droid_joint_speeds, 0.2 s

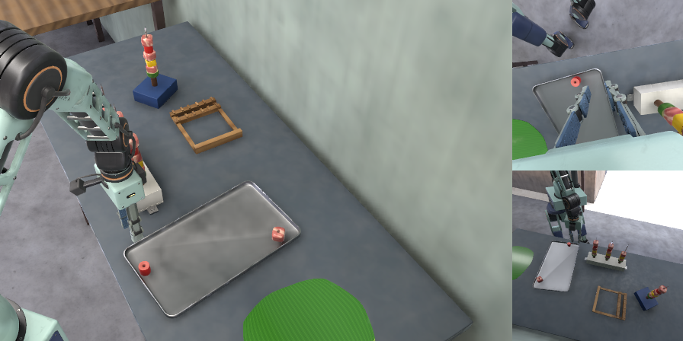R joints 39 30 33 129 -32 30 53, 392 -61 99, -1 1 -100, 56 83 1, 35. Torso joints 377. Base. Camera -187 -550 1042, 65 22 -73, 33 -95 1

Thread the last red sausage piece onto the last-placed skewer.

[0.35, -0.03, -0.19, 0.35, -0.18, -0.38, -0.31, 0.74, 0.000, 0.000, 0.000, 0.00]
